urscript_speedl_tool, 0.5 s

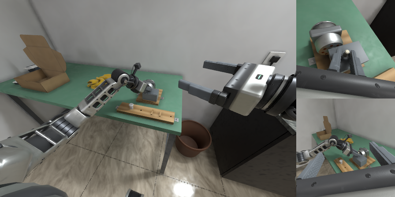R 127 109 238, -66 7 75, 73 -15 66, 110. L 2 320 499, 58 61 54, 68 0 -73, 20. Camera 411, 0 62 78, 100 0 0

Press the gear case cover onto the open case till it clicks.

speedl(in_tool([0.000, 0.000, 0.000, 0.00, 0.00, 0.00]), a=5) # right
rq_move(0) # right
speedl(in_tool([-0.019, 0.000, 0.016, 0.00, -0.04, 0.00]), a=5) # left
rq_move(255) # left
